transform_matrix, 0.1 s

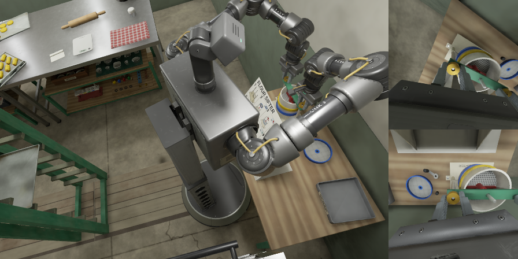R 504 -72 210, 0 0 -100, 3 100 0, 29. L 547 92 210, 0 0 -100, 2 -100 0, 29. Base. Camera -109 -432 1154, 10 48 -87, 87 -46 -15
right matrix: -1.000 0.031 0.000 0.504 0.031 1.000 0.004 -0.072 0.000 0.004 -1.000 0.210; gripper: 0.029
left matrix: 1.000 0.021 -0.001 0.547 0.021 -1.000 -0.003 0.092 -0.001 0.003 -1.000 0.210; gripper: 0.029
base: 0.000 0.000 0.000

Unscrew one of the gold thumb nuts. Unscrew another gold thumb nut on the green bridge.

right matrix: -0.877 -0.480 -0.002 0.503 -0.480 0.877 0.004 -0.073 0.000 0.004 -1.000 0.211; gripper: 0.000
left matrix: 0.848 0.530 0.000 0.547 0.530 -0.848 -0.003 0.093 -0.001 0.003 -1.000 0.211; gripper: 0.000
